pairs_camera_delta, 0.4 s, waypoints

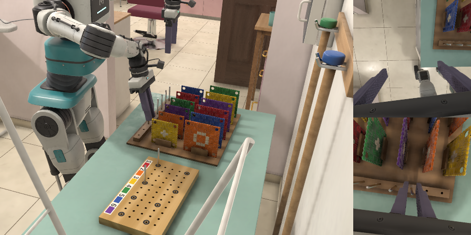R -100 -6 1491, 19 90 39, -33 44 -84, 19. L -26 -320 1739, -6 88 48, -17 46 -87, 128. Base. Camera 775, 6 -88 -48

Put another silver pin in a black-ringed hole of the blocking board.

R: position x=+0 y=+1 z=+0 grip=-19 | L: position x=+0 y=+0 z=+0 | base forward=+0 left=+0 turn_left=+0.0
